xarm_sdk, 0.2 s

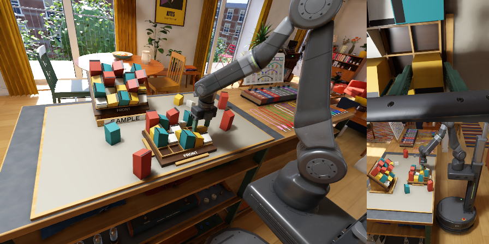R 456 172 72, 0 0 -100, 1 -100 0, 54. Base. Camera -74 625 515, 71 -48 -51, -48 -87 14
arm.set_servo_cartesian([456.0, 171.8, 71.6, -180.0, -0.1, 0.5])
arm.set_gripper_position(415)
base.move(0.0, 0.0, 0.0)

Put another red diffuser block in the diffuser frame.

arm.set_servo_cartesian([456.2, 171.8, 75.9, -179.8, 0.0, 0.5])
base.move(0.0, -0.1, 0.0)
